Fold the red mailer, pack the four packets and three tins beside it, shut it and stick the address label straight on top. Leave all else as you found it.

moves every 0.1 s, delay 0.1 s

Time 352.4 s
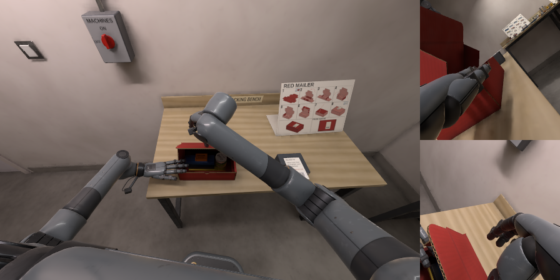C550 R490620353500600500449500586083t516497624i528597625m506597625r483597621e569605282 L454681339549587510415550485031t558397574i534353591m506345599r478352592e403613256 E508550

R500523490t501498500 L499508499498500504500r501505506
R500526494 L499508499i499505507r501505506
R500527499t501498500 Li499506508m500502503
R500527504t501498500 Lr501506506
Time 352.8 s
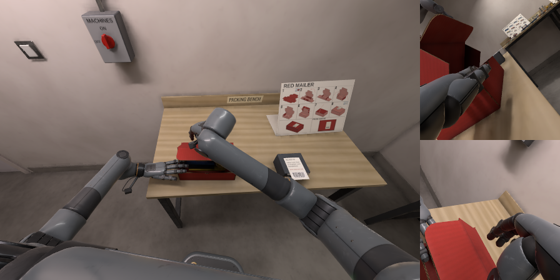C550 R490629348500600500449500586084t517497624i528597625m506597625r483597621e570609276 L454681338549587510415550485031t558397574i534352590m506346600r478353594e403613257 E508550

R501525509 Li499508510m500503504r501506507
R501523513 Li499508510
R501521515 Li499509511r501505506
R502516514500503500500t499503500 Li499510511
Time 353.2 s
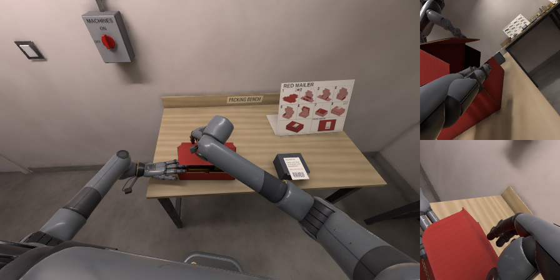C550 R490638352500600499450501586088t519493623i528597625m506597625r483597621e570610275 L454681339549587510415550485031t558397574i534353591m506346600r478355595e403613257 E508550

R504509510497509500500t498504500 Li499511512m500503503
R506504507495513500500t498505501 Li498512512
R506502506495514499500t498506501e495497505 Li499512512m500503503r501505506
R506501506495514499500t498506501e500492510 Li499511511r501506506
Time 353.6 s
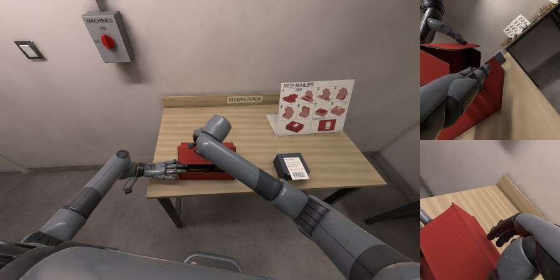C550 R492640354500600493462506592088t518493623i528597625m506597625r483597621e567610276 L454681339549586510415550485028t558397574i533357596m506348602r478355596e403613257 E508550

R507501507494514499500t498507501e502489512 Lr501506507
R506501507496511499500t498507501e502491510 Lm500501501
R503500505498505499500t497507501e501495506 Li499509509r501506507
R501501504t497508501e501498502 Lr501506507
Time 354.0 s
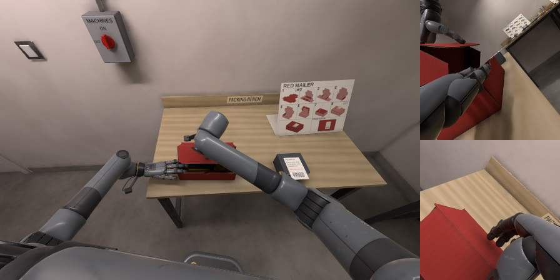C550 R494640355500599486479514597086t518494623i528597625m506597625r483597621e567607280 L454681339549587510415550485026t558397574i533359597m506349603r478355596e403613257 E508550

hold
Rt498508501 Li499508509
Rt498508501 L498507497498500503500
Rt498508501 L498502494499500501500m500499500r501507507
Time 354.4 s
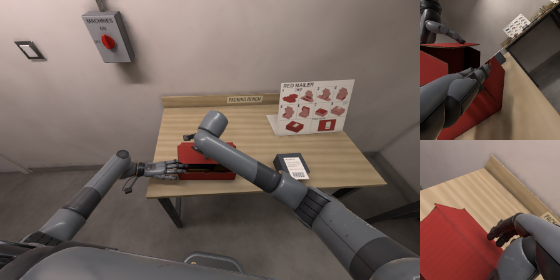C550 R494640355500599486479514597085t517495623i528597625m506597625r483597621e567606281 L454681339549586510415550485027t558397574i533358597m506349603r478355597e403613257 E508550

Rt498508501 L495499489500500500500m500498498
L490498483i499507507
Rt498508501 L478496481i499504504
L461495484i500502502m500501500
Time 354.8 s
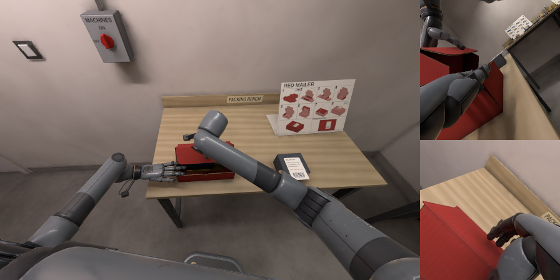C550 R494640354500599485479514597084t517496623i528597625m506597625r483597621e567606280 L452679334550586511416551483024t558397574i533363603m506349605r479361602e401612251 E508550

Rt498508501 L457494491499500502500i500501500m500501500r500496496
L465494501496497504500i500501500m500501500r500497497
Rt499505501 L480493512493493505500i500498498m500495494r500495495
Rt500503501 L492491520490490507500i501494494
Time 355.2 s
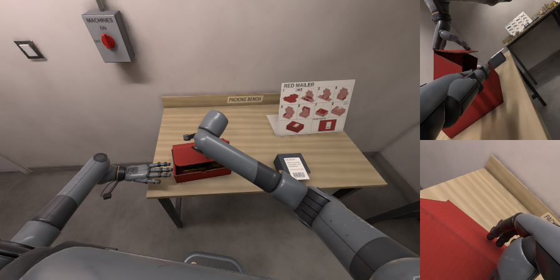C550 R494640355500599486479514597080t515500624i528597625m506597625r483597621e567606280 L437676332546588509414547478021t558397574i532364603m506354609r478358600e396608247 E508550

Rt501502501 L498491523489489509500i501494494m500494493r500498498
L500490524489488509500e490488513
Rt501502500 L500490524490488508500m500501500e491487515
Rt501502500 L499491524490488508500
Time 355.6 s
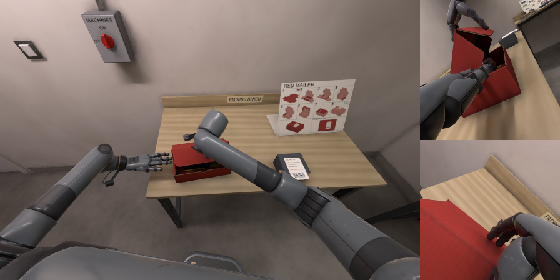C550 R494640355500599486479514597082t516499624i528597625m506597625r483597621e567606280 L435672341534594500415531457027t558397574i533358597m506350605r478356597e392604252 E508550

Rt501502500 L499491524489488508500m500497496
Rt501502500 L499491525489487508500
L500491525490487509500
L500491524490488509500
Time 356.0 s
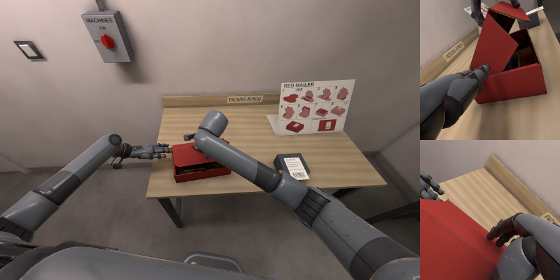C550 R494640355500599486479514597083t517497624i528597625m506597625r483597621e567606280 L434669352523597489422512439026t558397574i533357597m506351606r478356597e390599260 E508550

L500491524489488508500m500496495
Rt500502501 L499491524489488508500
L503493526491489507500
L511497527493491506500
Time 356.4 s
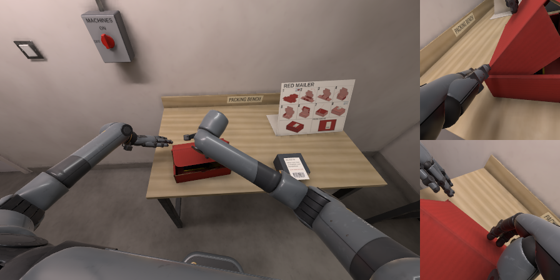C550 R494640355500599486479514597084t517496624i528597625m506597625r483597621e567606280 L434665362514596476434491426026t558397574i533357597m506350605r478356597e392596271 E508550

Rt501503501 L522502528495494504500m500501500
L532507530
L539512529m500496495
Rt501504500 L541515527
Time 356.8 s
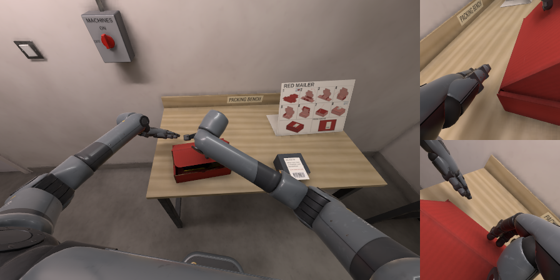C550 R494640355501599486479514597085t517496624i528597625m506597625r483597621e567606280 L445667374512595471440483422025t558397574i533357597m506353609r478356597e402597284 E508550

L542519521
L543524513
L534522506m500501500
Rt500505501 L517512502
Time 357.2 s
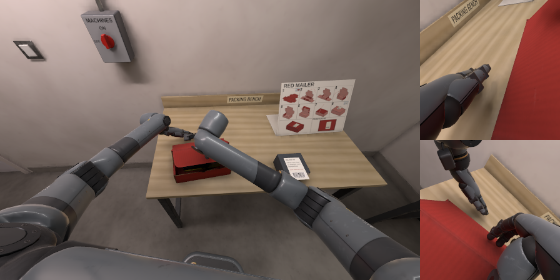C550 R494641355500599486479514597085t517496623i528597625m506597625r483597621e567606280 L463675381511595471440483422027t558397574i533357597m506350605r478356597e418600295 E508550

Lm500497495
hold
hold
Rt500505501
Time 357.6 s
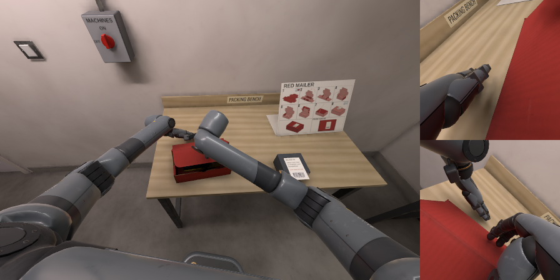C550 R494640355500599486479514597085t517496623i528597625m506597625r483597621e567606280 L465677382511595471440484422026t558397574i533357597m506351606r478356597e422601296 E508550

L499500500
L495500496500498500500m500501500
L491501491500495500500m500497496
L490502489500494500500
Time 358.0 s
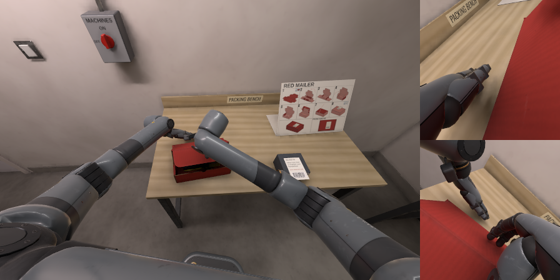C550 R494640355500599486479514597084t517497624i528597625m506597625r483597621e567606280 L464677381511595472441484421026t558397574i533357597m506351606r478356597e420601295 E508550

L489501489500494500500
L490500489500494500500
R499501501 L490501489500494500500
R494504501501495500500t501504501 L490501489500495500500
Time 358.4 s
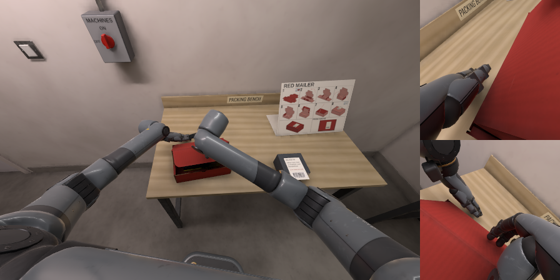C550 R494640355500599486479514597084t516497624i528597625m506597625r483597621e567606280 L460677376514595473448484416026t558397574i533357597m506350606r478356597e413603288 E508550

R487507502501490500500 L490501490500495500500m500501500e487500488
R483509503500489500500e497493508 L494501495m500497496e491499493
R484509503500490500500t502505500e498493508 Lm500496495
R491511501500493501500e499498502 L500502499
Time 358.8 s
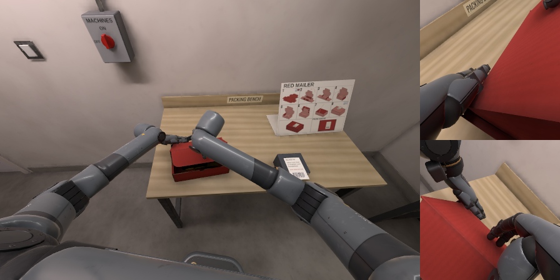C550 R489643356503599486466514593085t515495623i528597625m506597625r483597621e566604282 L456677373516595475454484412025t557396574i533357597m506352607r478356597e408604284 E508550

R497514498501497501500t503507501
R501516495504500501500
R501516494507501501500t503509502 L500501500500500500500t501501500
R501512495t502510502i500498501
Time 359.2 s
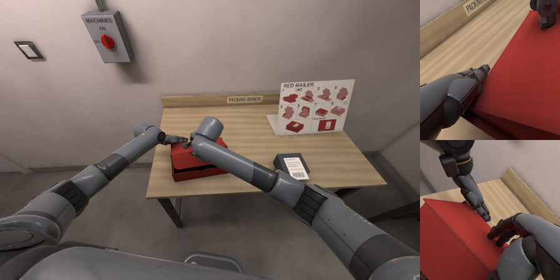C550 R487647355502599489462511592088t517493623i528598624m506598624r483597621e566605282 L456677373516595474454484412026t557396574i533357597m506350606r478356597e408604284 E508550

Lt502501500
R500504501499500500500t501510502 Lt503501500
Ri500497500
Rt500511502m500499500
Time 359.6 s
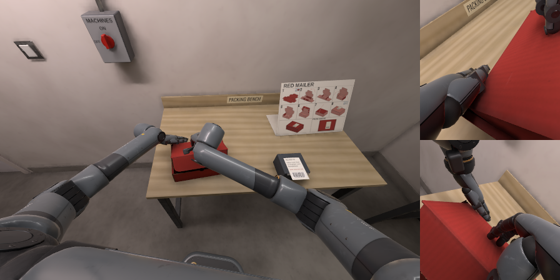C550 R488649354500600494462505592087t518494623i528598625m506598624r483597621e568607279 L456677373516595474455484412026t557396574i533357597m506350606r478356597e408604284 E508550

Lt501500500
Rt500511501
Rt500511501i500497501 Lt502501501
hold
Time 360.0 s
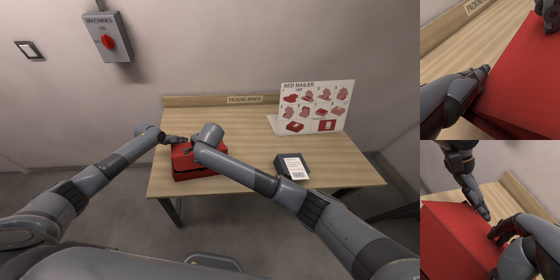C550 R488649354500600494462506592086t518495624i528597624m506598624r483597621e568607279 L456677373516595474455484412026t558396574i533357597m506350606r478356597e408604284 E508550

L500502500t502501500
Lt503501500
R497505503500500499500t499511502 Lt502501500
R493507505501499499500i500496501 Lm500501500
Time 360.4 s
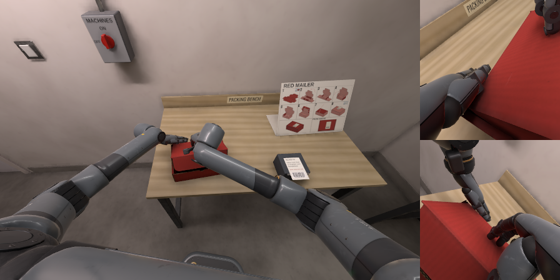C550 R488649354500600494462505592085t518496623i528597625m506598624r483597621e568607279 L456677373516595474455484412026t558397574i533357597m506350606r478356597e408604284 E508550

R492508505501499500500t500511501 Lm500497496
Lm500496495
Ri500499500
Rt503512502
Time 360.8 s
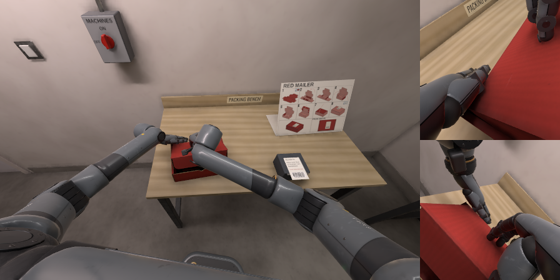C550 R486650356500600497462503592084t514495623i528595625m506597624r483597621e566607279 L456677373516595474455484412026t557397574i533357597m506351606r478356597e408604284 E508550

R498503501499500499500t504512502 Lt503501499
R498504501
R498506500502500500500t504512502i500500501
R499508497505500501500t504513502 Lt502501500
R500512496508501501500t504513502 Lt503501500
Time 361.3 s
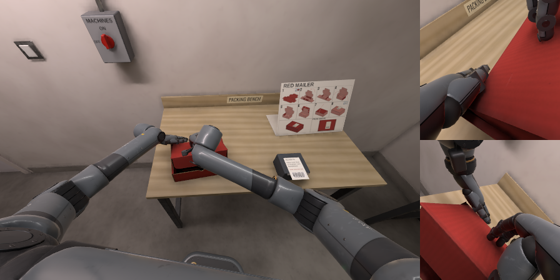C550 R486650355500600499461501592084t516496623i528596625m506597624r483597621e567608279 L455677373516595474455484412026t557396573i533357597m506350606r478356597e408604284 E508550

R500514496509501501500t504512502i500499500
R500513495509500501500 Lt504501500
R499511496507500501500i500499499
R499508498504500501500t503510501 Lt503501501
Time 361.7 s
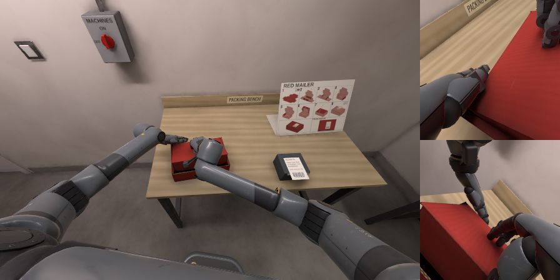C550 R486654353498599512462488592082t517498624i528598625m506597624r483597621e570612273 L456677373516595474455484412026t557396574i533357597m506350606r478356597e408604284 E508550

Rt503509501 Lt503502500
Rt502508501 Lm500501500
Rt502507501i500497501 Lt501500500m500497496
Rt502505501i500498501m500501500r500502500 Lt494497501m500496495
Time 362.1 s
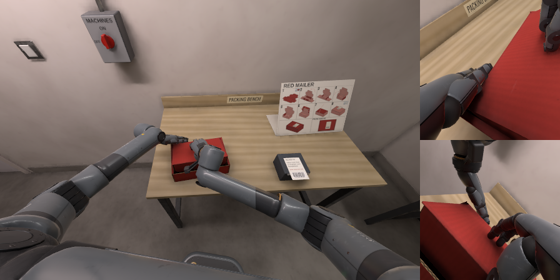C550 R486656353497599516462484591082t518499624i528598624m506597624r483597621e570613270 L456677373516595474455484412028t562399574i533357597m506351607r478356597e408604283 E508550

R500501498497500501500t501498501i500503501m500508500r499507500
R502500496495500502500t501494499i501506499m500512500r499507500 Lt499500500
R502502496495500501500t501494499i501506499m500509500r499507500 Lt504502500
R502503496495500499500t500494498i500504498m500503500 Lt504501500
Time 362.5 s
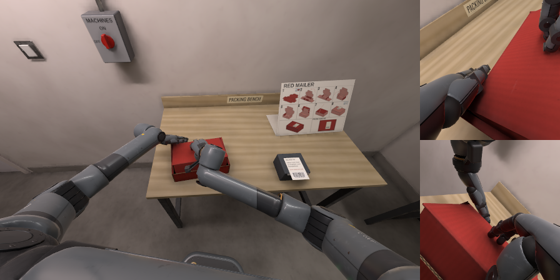C550 R487655352495599513462486592092t519495624i529602624m506605625r482603621e571613270 L456677373516595474455484412026t557396574i533357597m506351606r478356597e408604283 E508550

R501504494495500498500t498494498i500502499m500499500 Lt503501500
R502506494494500497500r500501500 Lt502501500
R501508494493500497500 Lt501501500
R501508496493500497500m500497501
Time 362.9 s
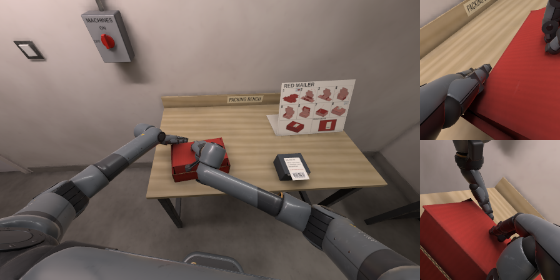C550 R487656350496600508462492592096t518489622i529607623m506609624r482607621e571612271 L456677372516595474455484412027t560397574i533357597m506350606r478356597e408604283 E508550

R501508497492500497500m500496501 Lt501500500
R501508498493500497500m500495501 Lm500501500
R501511499495500497500 Lm500497496
R501514499m500493501 Lt499499500m500496495
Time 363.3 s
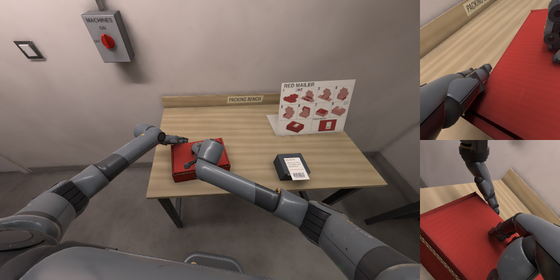C550 R488659348500600498462502592096t517487622i529604624m506611624r482607621e570611273 L456678372516595474454484412027t560398574i533357597m506351607r478356597e408604283 E508550

R501511499i500503499m500493502 Lt499500500
Rm500493502 Lt498499500
R502510498 Lt497499500
Rm500492503 Lt495498500
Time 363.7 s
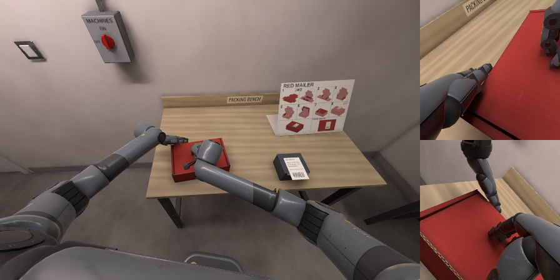C550 R487660349501600498462502592096t517487622i529604624m506610623r482607621e568612273 L456677372516595474454484412027t561398574i533357597m506351606r478356597e408604284 E508550

Rm500491503 Lt499500500
R502504498e501497505 L498497503
R502486498m500491503e503493508 L492487507
R501467500m500489503e503491510 L487476509
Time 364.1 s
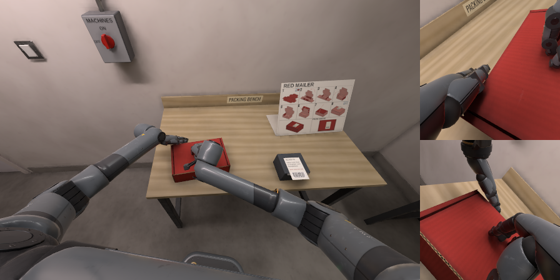C550 R487660349501600499462502592096t517487622i529605624m506610624r482607621e569611274 L456677373516595474454484412026t557397574i533357597m506350606r478356597e408604284 E508550

R500453501m500499500e503489512 L488463502
R500457499m500505499 L491458490m500501500
R500475498m500506498 L489463480m500497496
Rm500504499 L484473472m500496495
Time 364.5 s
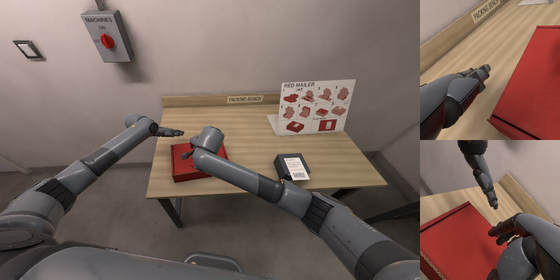C550 R488644348502600496462505592096t517487622i529605624m506603626r482607621e571608277 L451663373516595475454484412026t558397574i533357597m506351607r478356597e401599281 E508550

R500500500 L480484464
L477491458
L476494456
L476493455
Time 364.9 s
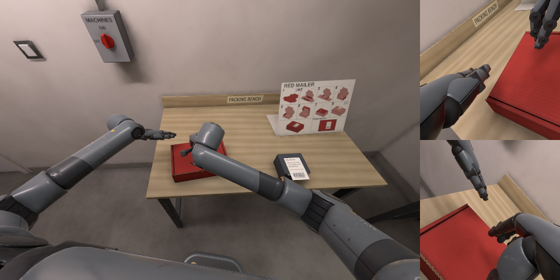C550 R488642348502600495462505592096t517487622i529605624m506607625r482607621e571607277 L442654358516596475454485412027t558397574i533357597m506351606r478356597e389593268 E508550

L476493455
L480494461
L489498478
Lm500501500
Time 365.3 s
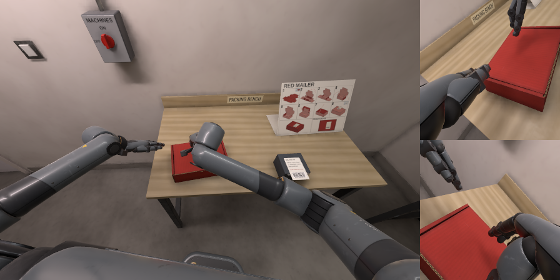C550 R488642348502600495462505592096t517487622i529605624m506607625r482607621e571607278 L432651340516596475455485412027t558397574i533357597m506350606r478356597e380584251 E508550

Lm500497496
L500501501m500496495
L499500499499500500500
hold
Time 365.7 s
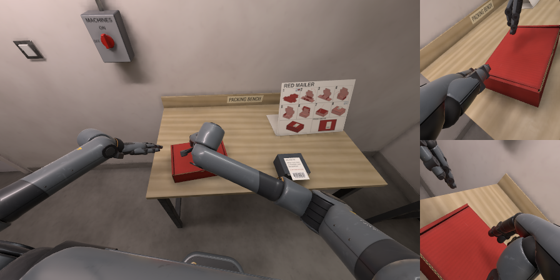C550 R488642348502600495462505592096t517487622i529605624m506607625r482607621e571607277 L432651339516595475455484412026t558397574i533357597m506351607r478356597e379584249 E508550

R500499499
hold
R500500500
hold
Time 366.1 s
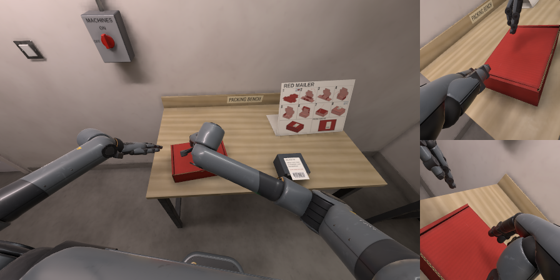C550 R488642348502600495462505592096t517487622i529605624m506607625r482607621e571607278 L431651339516595474454484412027t558397574i533357597m506350606r478356597e379583249 E508550

hold
hold
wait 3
Lm500501500 B497500497
Lm500497496 B486500487
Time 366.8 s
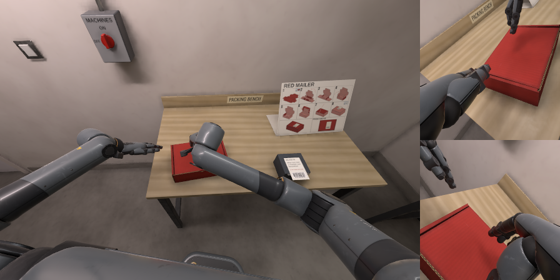C550 R488642348502600495462505592096t517487622i529605624m506607625r482607621e571607278 L431651338516595474455484412026t558397574i533357597m506351606r478356597e379583249 E508550

Lm500496495 B475501476
L501498496 B473501472
R502497495 L502497496 B482500482
R501500500 L500500500
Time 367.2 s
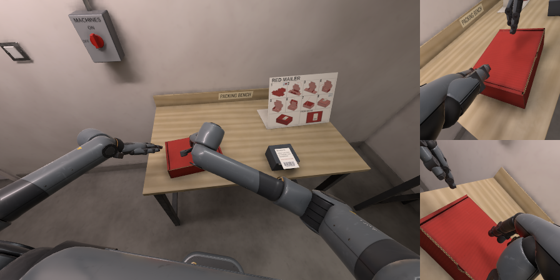C550 R488642348502600495462505592096t517487622i529605624m506607625r482607621e571607278 L432651339516595474454484412026t558397574i533357597m506351606r478356597e379583250 E508550

hold
hold
hold
hold
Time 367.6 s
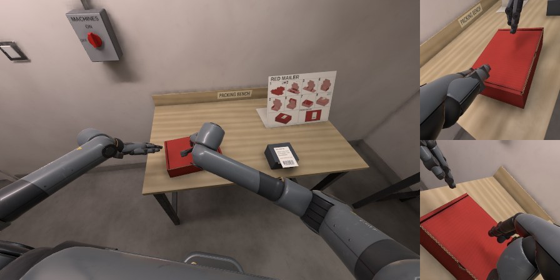C551 R488642347502600495462506592096t517487622i529605624m506607625r482607621e571607276 L432651338516595474455483413027t558397574i533357597m506350606r478356597e379583247 E508550

hold
hold
hold
L500501502m500501500
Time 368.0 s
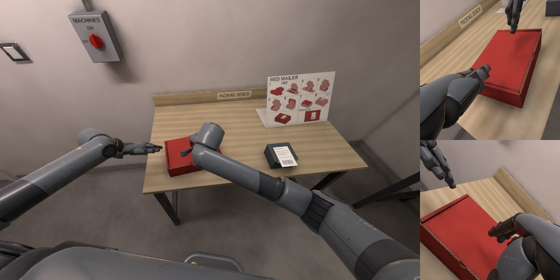C550 R488642348502600495462505592096t517487622i529605624m506607625r482607621e570607278 L431651339516595474455484412027t558397574i533357597m506350606r478356597e379583250 E508550

L500500500m500497496
Lm500496495
hold
R500499500e500503501 L500499500e499502500
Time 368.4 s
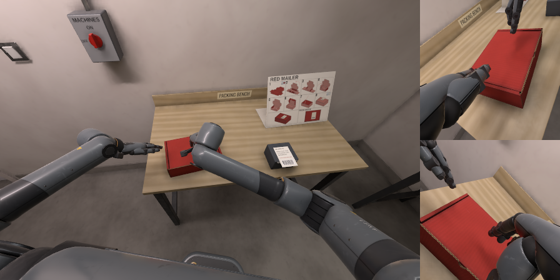C550 R488642348502600495462505592096t517487622i529605624m506607625r482607621e571607278 L431651339516595474455484412026t558397574i533357597m506351606r478356597e379584250 E508550

Re500506502 Le498504499
Re500508503 Le498505499
Re500509504 Le497506500
Re500511504 L501499499e497508500
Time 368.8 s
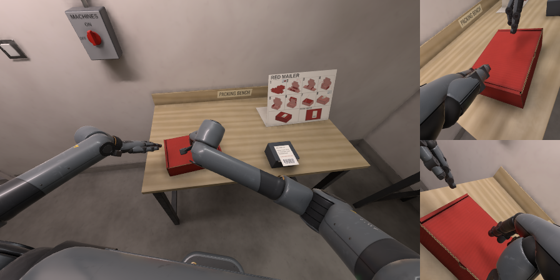C550 R488638348502600495462505592096t517487622i529605624m506607625r482607621e571606278 L431647338516595474455484412027t558397574i533357597m506350606r478356597e379581249 E508550

Re499512505 Le497509499
Re499513505 Le497510500
Re499514506 Lm500501500e497511500
R500499500e498515506 L500499500m500497496e497512500
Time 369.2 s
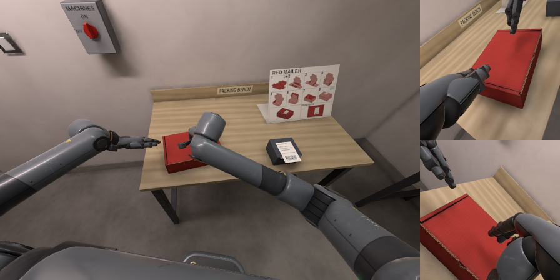C550 R488631348502600495462505592096t517487622i529605624m506607625r482607621e571604280 L431640339516595474455484412026t558397574i533357597m506351606r478356597e377578249 E508550

Re498515506 Lm500496495e497512500
Re498515506 Le498512500
R500499500e498514507 Le498513500
Re497514507 Le498514500
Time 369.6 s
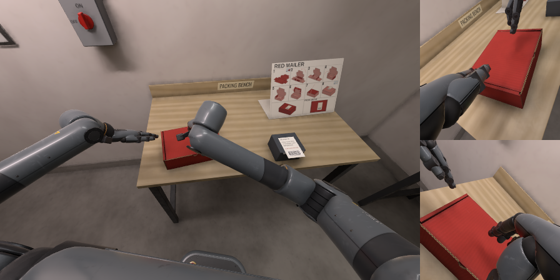C550 R488622348502600495462505592096t517487622i529605624m506607625r482607621e570601283 L431631339516595474455484412026t558397574i533357597m506351606r478356597e376574249 E508550

Re497514507 Le498514500
Re497514507 L500500499e498514500
Re497512506 Le499513501
R500500500e498510505 L501500500e499512501
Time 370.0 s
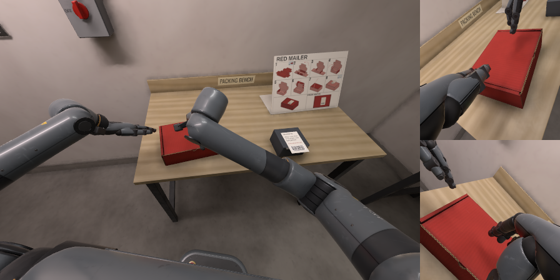C550 R488613348502600495462505592096t517487622i529605624m506607625r482607621e569598286 L431622338516595474455484412027t558397574i533357597m506350606r478356597e375571249 E508550

Re498508504 Le499510501
R500501500e498507503 L500501500m500501500e499508501
Re499505502 Lm500497496e500505500
Lm500496495
